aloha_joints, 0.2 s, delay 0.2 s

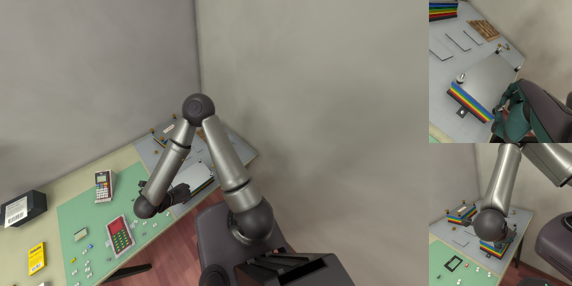R joints -16 59 63 123 109 -89 4, 261 222 936, 0 1 -100, 50 -86 0, 7, tips 18 31 107, 19 61 107, 6 44 67, -10 41 60, -21 40 54. Torso joints 760. Base. Camera 13 134 1638, 58 -17 -80, -28 -96 0
[-0.275, 1.029, 1.100, 2.139, 1.900, -1.560, 0.073, 0.07, 0.018, 0.031, 0.107, 0.019, 0.061, 0.107, 0.006, 0.044, 0.067, -0.010, 0.041, 0.060, -0.021, 0.040, 0.054, 0.760, 0.000, 0.000, 0.000]

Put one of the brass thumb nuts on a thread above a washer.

[-0.252, 0.992, 1.138, 2.139, 1.941, -1.579, 0.040, 0.19, 0.017, 0.023, 0.107, 0.018, 0.070, 0.107, 0.006, 0.043, 0.072, -0.010, 0.039, 0.063, -0.021, 0.040, 0.056, 0.760, 0.000, 0.000, 0.000]
